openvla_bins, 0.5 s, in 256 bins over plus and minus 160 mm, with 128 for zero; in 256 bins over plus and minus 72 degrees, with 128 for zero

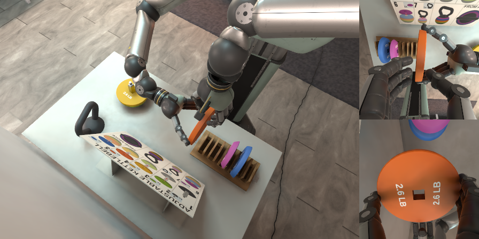R 68 15 709, 81 56 -19, 59 -71 38, 126, tips 0 -80 142, 23 75 146, 0 79 144, -23 75 146. L 83 -21 620, -5 44 90, -81 -54 22, 23, tips 0 21 144, 23 -20 147, 0 -20 147, -23 -20 147. Base. Camera 899, 6 -44 -90

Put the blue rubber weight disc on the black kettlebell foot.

74 92 164 152 102 143 255 128 128 128 128 128 128 128 128 128 128 128 128 156 145 137 128 128 128 50 128 129 129 128 128 127 128 128 128 128 128 128 128 128 128
